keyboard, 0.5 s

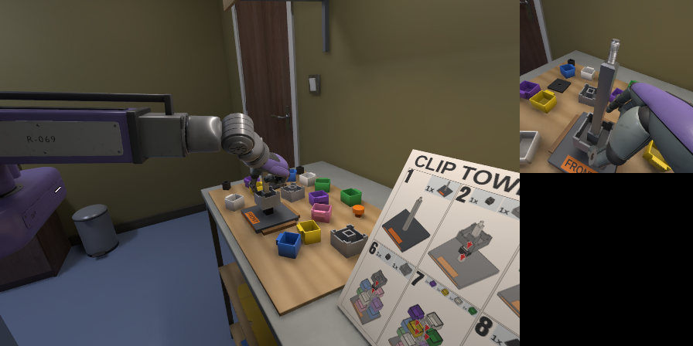R -5 273 655, -21 89 39, 89 1 45, 37, tips 15 8 122, 15 85 123, 7 34 81, -8 29 72, -17 31 64. Base. Camera 395, -3 34 94, 100 10 0

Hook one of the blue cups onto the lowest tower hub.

> d31 f24 s106 k13 q26 l13 x2 index 0 1 0 middle 0 0 1 ring -1 3 4 little -1 2 6
